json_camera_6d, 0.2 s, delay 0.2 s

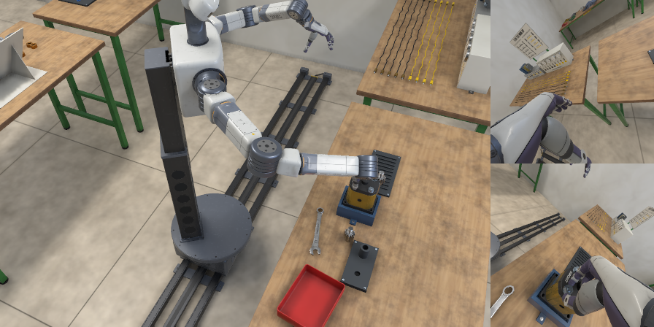R 398 70 1555, 2 69 72, 30 -70 65, 8, tips 16 31 125, 16 62 126, 7 45 63, -10 42 56, -22 42 51. L 330 -519 1953, 3 69 73, -99 14 -9, 96, tips 15 12 123, 21 -106 124, 4 -106 125, -13 -107 122, -28 -104 102. Base. Camera 1372, -3 -69 -73
{"right": {"position": [0.398, 0.070, 1.555], "rotation": [-0.953, -0.204, 0.226, 0.303, -0.696, 0.651], "gripper": 0.008, "thumb": [0.016, 0.031, 0.125], "index": [0.016, 0.062, 0.126], "middle": [0.007, 0.045, 0.063], "ring": [-0.010, 0.042, 0.056], "little": [-0.022, 0.042, 0.051]}, "left": {"position": [0.330, -0.519, 1.953], "rotation": [0.167, 0.713, -0.681, -0.985, 0.142, -0.093], "gripper": 0.096, "thumb": [0.015, 0.012, 0.123], "index": [0.021, -0.106, 0.124], "middle": [0.004, -0.106, 0.125], "ring": [-0.013, -0.107, 0.122], "little": [-0.028, -0.104, 0.102]}, "base": [0.000, 0.000, 0.000]}

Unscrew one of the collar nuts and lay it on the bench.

{"right": {"position": [0.397, 0.071, 1.555], "rotation": [-0.529, -0.605, 0.595, 0.848, -0.402, 0.345], "gripper": 0.014, "thumb": [0.016, 0.027, 0.125], "index": [0.015, 0.067, 0.126], "middle": [0.007, 0.043, 0.070], "ring": [-0.010, 0.041, 0.062], "little": [-0.021, 0.040, 0.057]}, "left": {"position": [0.330, -0.519, 1.953], "rotation": [0.168, 0.714, -0.680, -0.985, 0.143, -0.093], "gripper": 0.096, "thumb": [0.015, 0.012, 0.123], "index": [0.021, -0.106, 0.124], "middle": [0.004, -0.106, 0.125], "ring": [-0.013, -0.107, 0.122], "little": [-0.028, -0.104, 0.102]}, "base": [0.000, 0.000, 0.000]}
